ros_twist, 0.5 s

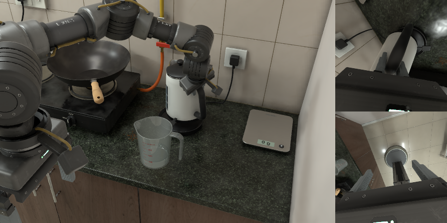R 387 32 471, 0 0 -100, 0 -100 0, 110. L 422 799 198, -10 58 -81, -63 -66 -39, 24. Camera 665 -226 893, -26 75 -60, 94 33 0

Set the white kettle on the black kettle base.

right_twist: {linear: {x: 0.000, y: 0.000, z: 0.000}, angular: {x: 0.00, y: 0.00, z: 0.00}}
right_gripper: {position: 0.110}
left_twist: {linear: {x: -0.007, y: -0.011, z: -0.034}, angular: {x: -0.14, y: 0.15, z: 0.00}}
left_gripper: {position: 0.000}
